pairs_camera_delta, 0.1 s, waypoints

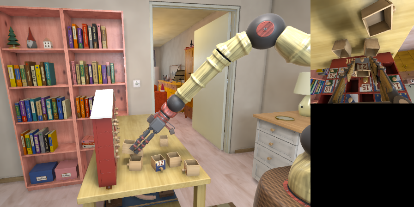R -90 201 798, -67 73 12, 3 19 -98, 49. Base. Camera 448, -2 -98 -19

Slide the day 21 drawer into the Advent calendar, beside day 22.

position x=-9 y=+4 z=-1 grip=-7 | base forward=+0 left=+0 turn_left=+0.0
